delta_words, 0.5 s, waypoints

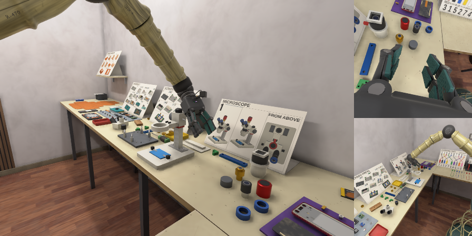R 112 228 701, 37 71 -60, -85 1 -53, 56. Base. Camera 393, 0 25 97, 100 -2 0

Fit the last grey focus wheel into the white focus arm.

R right 73 down 135 near 123 cw 1 B500500500
